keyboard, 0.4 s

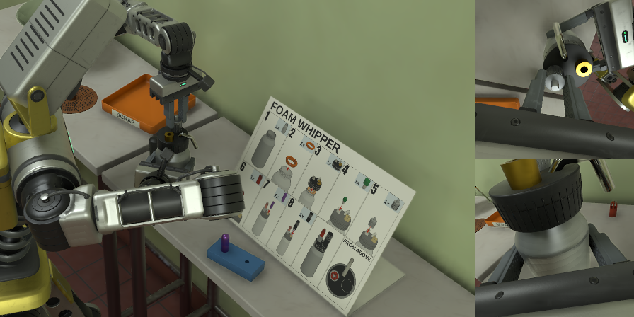R -93 1155 1450, 21 19 96, 98 0 -21, 78. L -87 1049 1465, 0 100 0, -76 0 -65, 24. Base. Camera 1262, 3 62 78, 100 -5 0

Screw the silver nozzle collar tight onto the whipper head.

R> x8 L> z12
